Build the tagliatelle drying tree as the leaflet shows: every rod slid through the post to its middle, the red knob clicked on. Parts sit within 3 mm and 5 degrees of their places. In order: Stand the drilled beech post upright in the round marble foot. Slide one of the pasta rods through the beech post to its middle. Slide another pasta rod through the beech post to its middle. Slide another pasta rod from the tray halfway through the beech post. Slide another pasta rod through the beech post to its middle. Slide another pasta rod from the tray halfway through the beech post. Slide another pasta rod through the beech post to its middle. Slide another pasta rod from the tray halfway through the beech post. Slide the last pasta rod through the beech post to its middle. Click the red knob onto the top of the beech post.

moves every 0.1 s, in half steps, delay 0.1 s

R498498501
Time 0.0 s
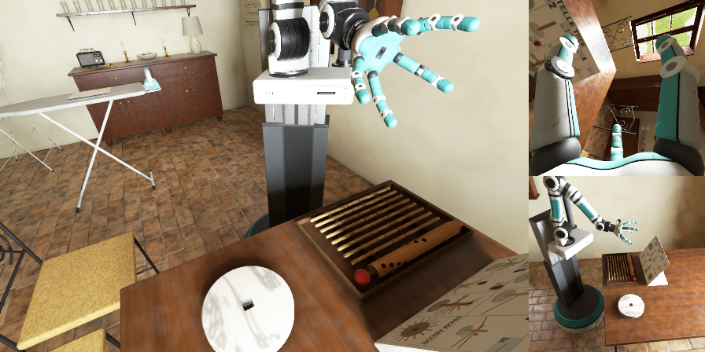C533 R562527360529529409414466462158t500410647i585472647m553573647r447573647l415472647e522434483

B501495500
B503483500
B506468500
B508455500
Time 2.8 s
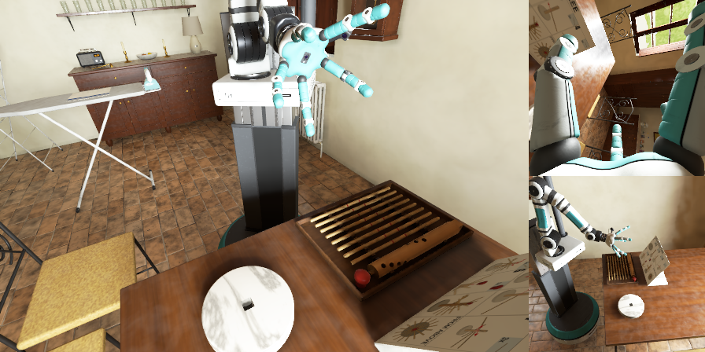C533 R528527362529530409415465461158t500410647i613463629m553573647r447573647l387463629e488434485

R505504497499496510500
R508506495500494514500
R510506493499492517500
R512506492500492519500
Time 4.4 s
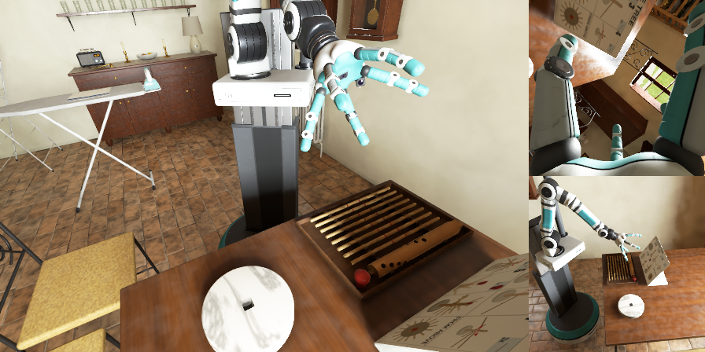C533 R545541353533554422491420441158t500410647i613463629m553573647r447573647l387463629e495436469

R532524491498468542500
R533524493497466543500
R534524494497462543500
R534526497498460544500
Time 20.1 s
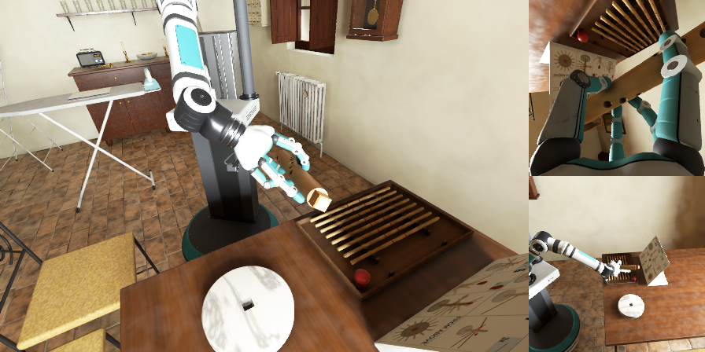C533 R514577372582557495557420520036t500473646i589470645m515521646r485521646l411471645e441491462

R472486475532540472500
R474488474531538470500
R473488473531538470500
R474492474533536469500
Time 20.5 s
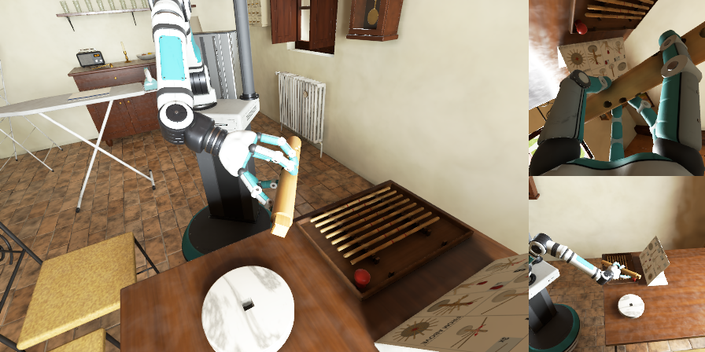C533 R508575365589542482539409484036t500473646i589470645m515521646r485521646l411471645e438492460

R472494475533536469500
R472498475533534469500
R473498473531534468500
R473500473533534467500m503488496r497488496
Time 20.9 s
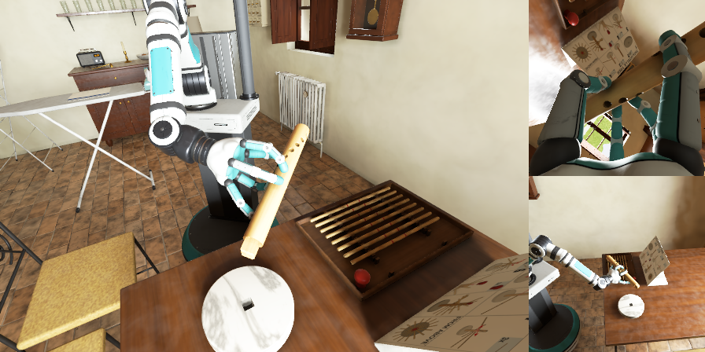C533 R503574358590527466510411455036t500473646i589470645m515521646r485521646l411471645e436493458

R474502474533534467500
R474504474530534466500
R473508473530532466500
R471512471532532465500
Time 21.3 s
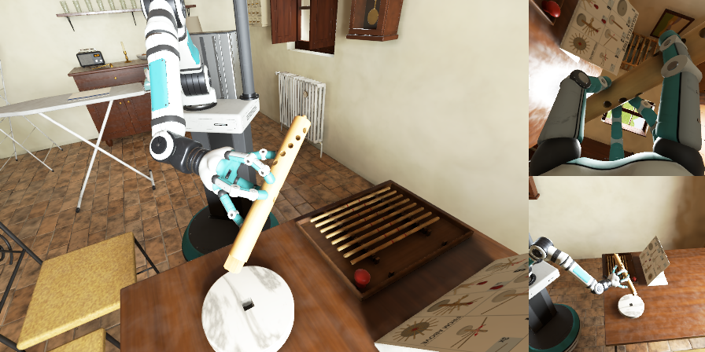C533 R497575351585515450475427436036t500473646i589470645m515521646r485521646l411471645e435495456

R471514471531532463500
R471514471530532461500
R471518471530532461500
R473522470527532461500
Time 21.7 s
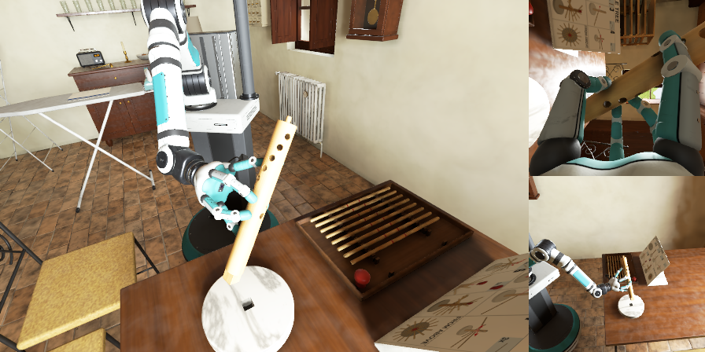C533 R491579344574506433442455432036t500473646i589471645m515521646r485521646l411471645e436499453

R474526471525532462500
R474526471523530461500
R476524475520526465500
R479522478516522470500
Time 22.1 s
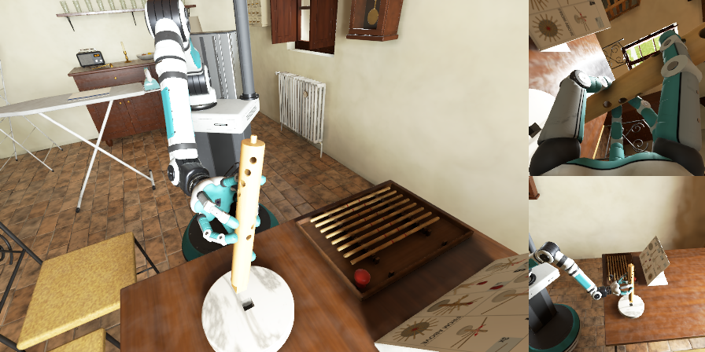C533 R485585337559501419420486441036t500473646i589471645m515521646r485521646l411471645e438504450

R486520485510518479500
R489522490507512486500
R494524494505506492500
R496522501502504496500t500518490m504488497
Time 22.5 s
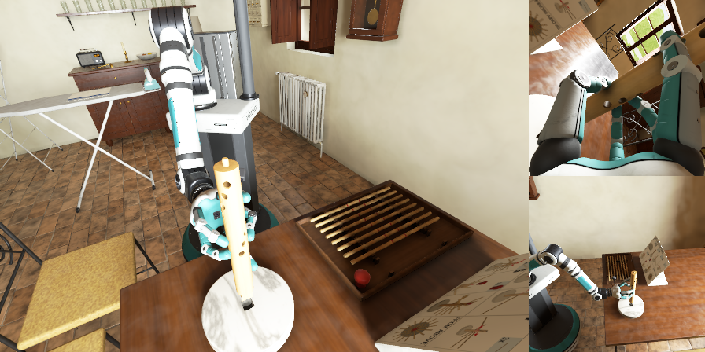C533 R482591333551500414414499449036t500473646i589471645m515521646r485521646l411471645e440508447

R498512504
R499500503
hold
hold
hold
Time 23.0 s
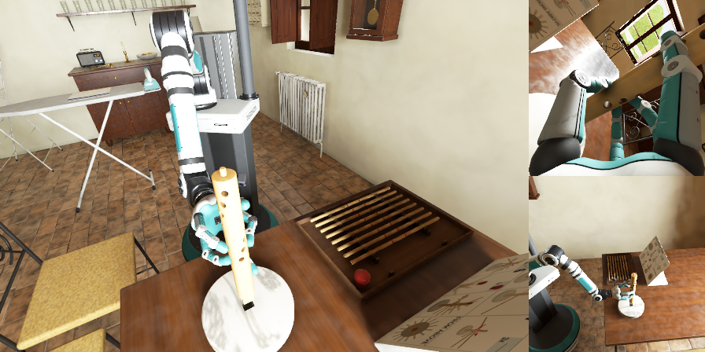C533 R483593333550500414414500450037t500473645i589471645m516521646r484521646l411471645e440510446

R497498502
R497504502497496499500
R497508502m502487496
R497508502500494500500
R498504501500494500500
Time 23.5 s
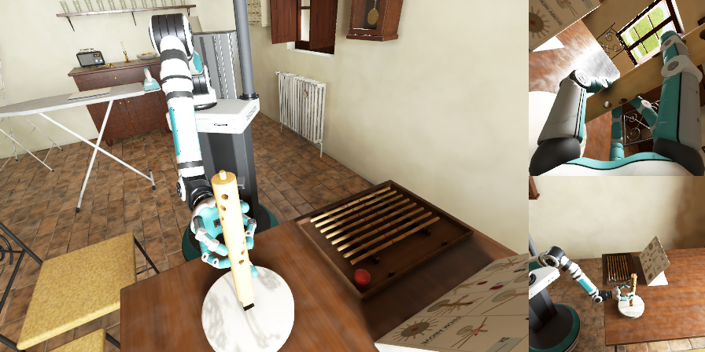C533 R482595333553500415415500447037t500473645i589471645m516521647r484521646l411471645e439511445

R497506502
R498508504498496501500
R497508502
R497508502
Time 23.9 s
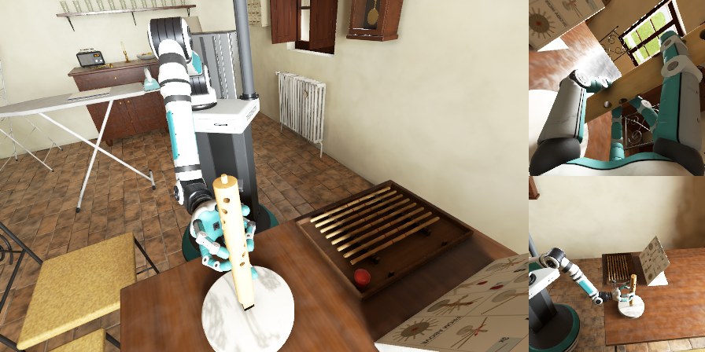C533 R482597333555500417417499445037t500473645i589471645m516521647r484521646l411471645e439514444

R498506501499500498500
R499506503
R499508503
R498510504
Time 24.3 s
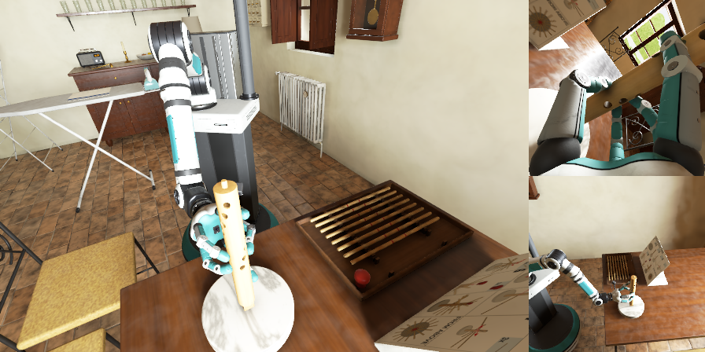C533 R482599333555499417417499445037t500473645i590471645m516521647r484521646l411470645e439515443

R498510501m501487495r499488496
R498506501
R499506503
R498508504
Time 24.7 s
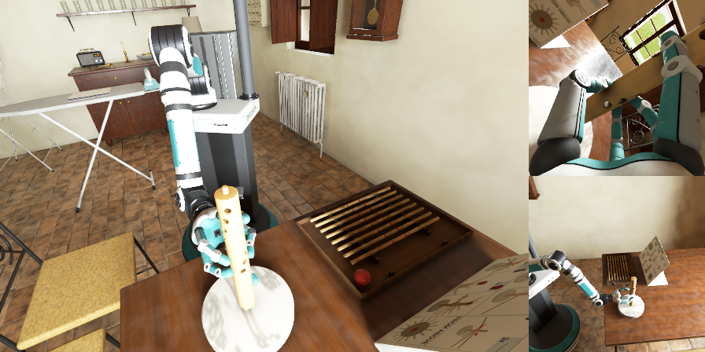C533 R482602333555499417417500445037t500473645i590471645m516521646r484521646l410470645e439517442

R499508503
R498508501
R498506501
R497506502
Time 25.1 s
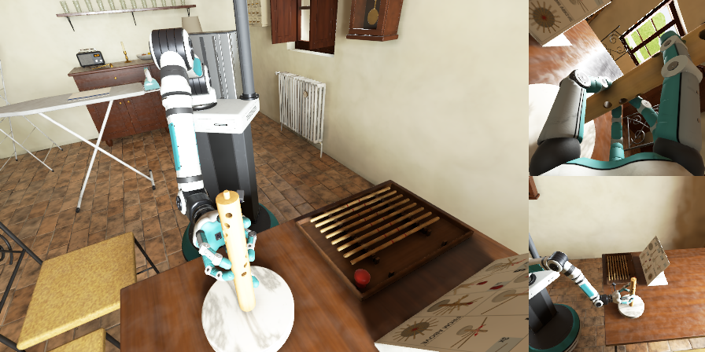C533 R482604333555499417417500445037t500473645i590471645m516521646r484521646l410470645e439519441

R498508504
R498508504
hold
R498496501m499487495
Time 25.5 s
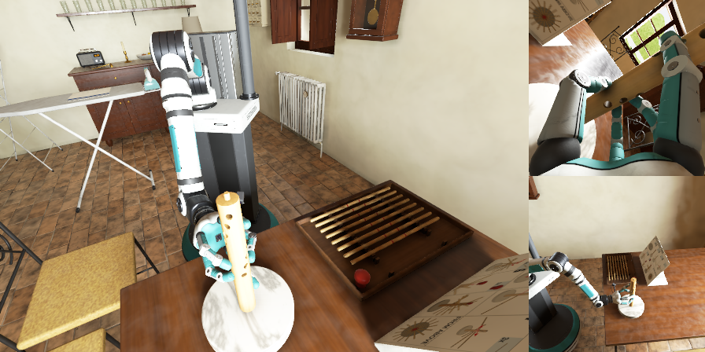C533 R482605333555498417417499445037t500473645i590471645m517521646r485521646l411470645e439520441

hold
hold
R498498504
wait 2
Rt500510495m499493497r500494498l500501500
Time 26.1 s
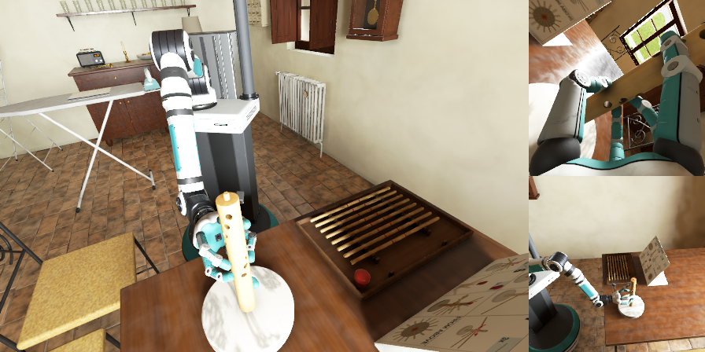C533 R482605333555499417417500445039t500472646i590471645m517522647r485522647l410470645e439520441

Rt500501500m500499500r500499500l500501500
Rt500499500m500501500r499500500l499500500
Rm501501500r499501500l500500501
Rt500500499l500501500
Rt500500499m501501500r499501500l500501500
Rt500496500m504503500r497503500l501501500
Rt500493501i511496494m504505500r495506500l494499497
Ri513496492r496505500l483496489
Rt500497501i513496492m501503500l483496489
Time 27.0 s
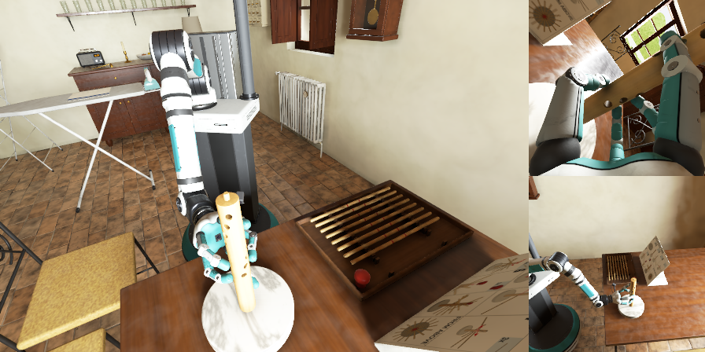C533 R482605333555499417417500445050t500466646i594469643m520526647r481526646l408469644e439520441

R495496508i512496491l485496489
R487494520t500501500i510496492l491497493
R480492532i509497493l494498495
R477490539498498501500l496498497
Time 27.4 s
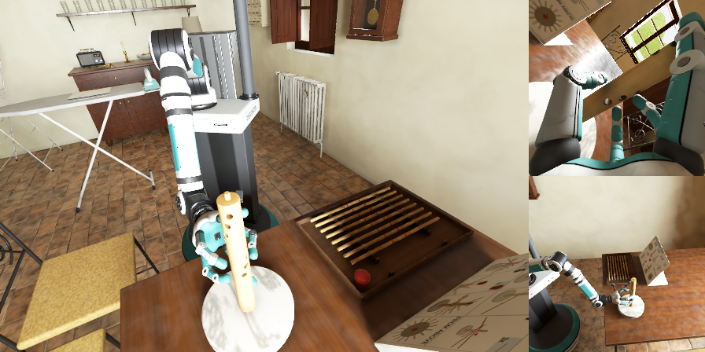C533 R480604336555499417417499445054t500465647i608465633m521528647r479528647l390465632e438517442

R483492540497494507500
R491492542494488513500
R503490541493482522500
R513490542488474529500
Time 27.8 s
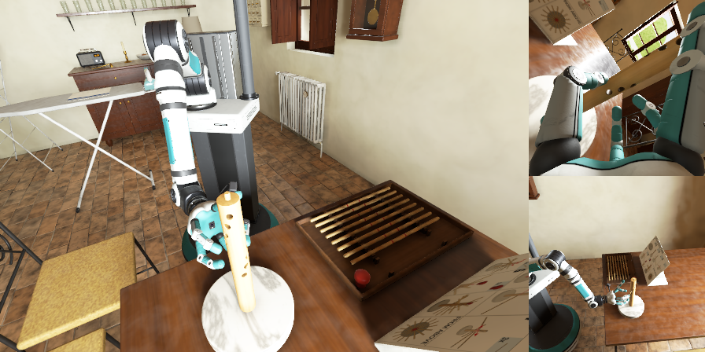C533 R478603344560501420420492440054t500465646i613463629m521528647r479528647l387463629e435512444

R521490543484468534500t500503500m498498500r502498500
R522492545481466536500t500506500m496495500r504495500
R525492546477464539500t500509500m494492500r506492500
R527492545476462537500t500511500m493491500r507491500
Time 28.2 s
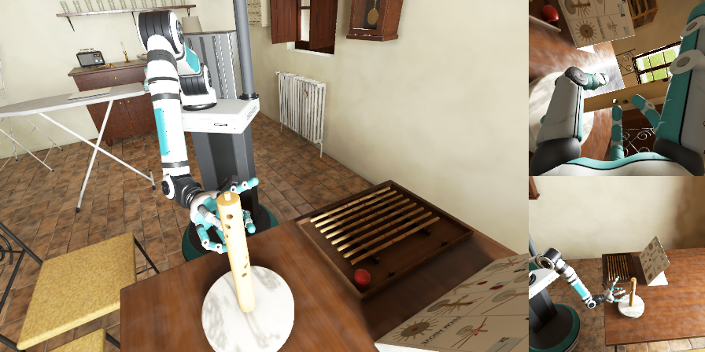C533 R482602353574508433438469428049t500468646i613464629m519526647r481527647l387463629e432509446

R526494543476462537500t500511500m493490500r507490500
R523496540474462536500t500505500m498497500r502497500
R525496539471460533500t500506497i499500501m496495497r504495497l501501501
R526498536470460531500t500502500i500500499m498498500r501498500l500500499
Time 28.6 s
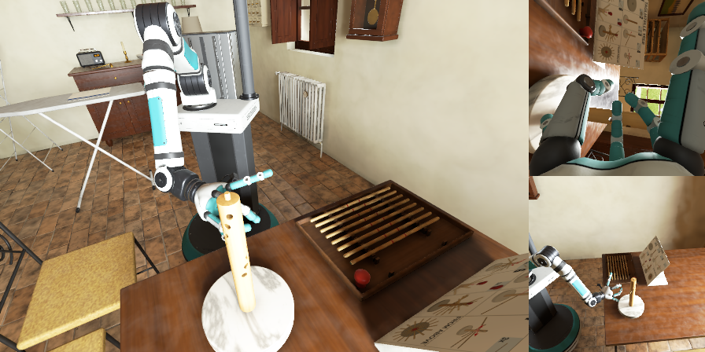C533 R489602363587521455476439425026t500480647i613464629m512517647r488517647l387463629e431504449

R525498534470460531500t500501500m499500500r500499500l500500499
R525498534472460530500t500504498i499500501m498497498r502496498l501500501
R526500533471460529500t500499500i502499498m500499500r501500500l499500499
R525500531468460528500t500500501r501499501
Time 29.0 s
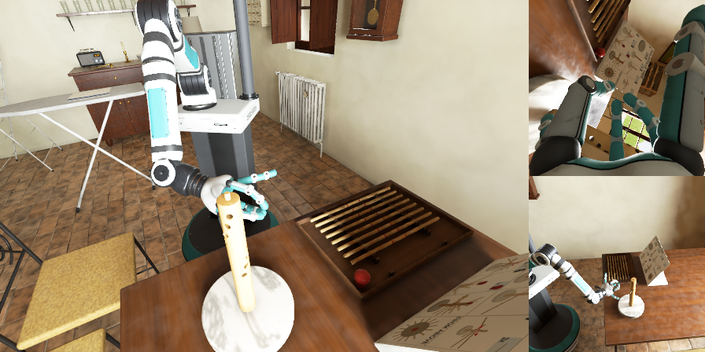C533 R495603371591534475513422438018t500484645i609464632m510514645r489514645l388463629e433502451

R525500531467458526500t500503499i502500498m498497499r502498499l501501501
R526500529469458525500t500511495i498501502m494492495r506492495l504501503
R526502529470458524500t500500501i502499498m499499501r501499501l499500500
R526502529470458524500t500499500i503499497m500500501r500499500l499500500
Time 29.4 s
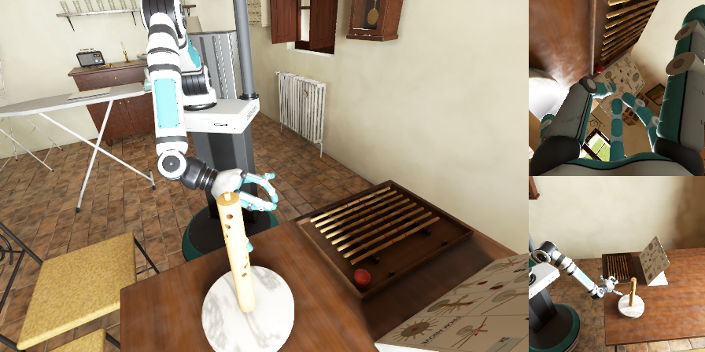C533 R500604377588548493543416467008t500489643i609465633m507510643r493510644l390464631e437500452

R527502527468458524500t500494504m503504503r497504503l497499498
R526502526468458524500t500498502i503499497m501502501r499501501
R526504526469456522500i504499497r499501501
R526506526470456520500
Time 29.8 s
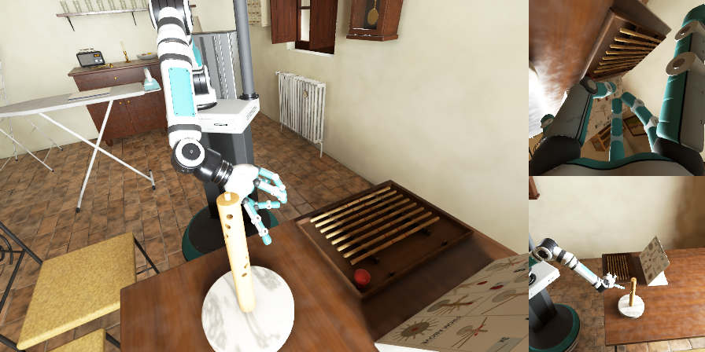C533 R506605383578563507562422504016t500484647i610464632m509513646r491513646l387464629e442499455

R525508524470456520500i502499498
R527506523470454520500
R528506525472454519500
R528508525472454519500
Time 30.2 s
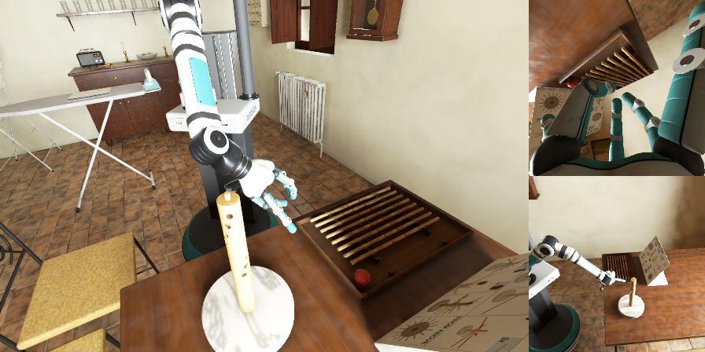C533 R511607388566574515565434538016t500484647i613463629m509513646r490513646l387464630e447498456

R527508523472454519500
R527508523473452517500
R529508522473452517500
R529510522473452517500
